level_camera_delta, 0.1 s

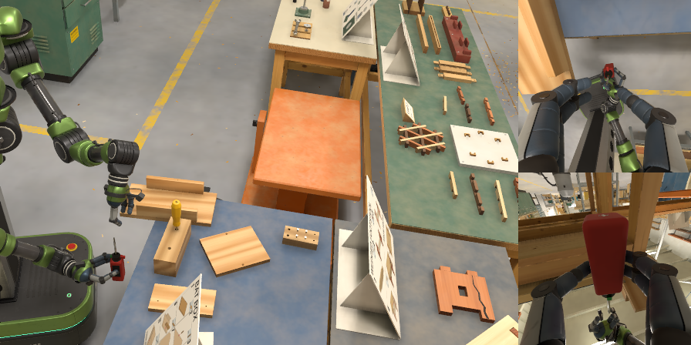R -377 1512 1230, 98 -16 11, -11 1 99, 35, tips 0 -24 142, 12 28 147, -12 28 147. L -330 1233 1214, 3 99 11, -26 12 -96, 36, tips 0 27 145, 12 -27 146, -12 -25 147. Base. Camera 2108, 6 64 77, 100 -9 0

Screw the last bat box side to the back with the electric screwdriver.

R501499501500500500485t500532484i500471490m500472491 L501500502500500500500t500500500i500500500m500499500 B468498481
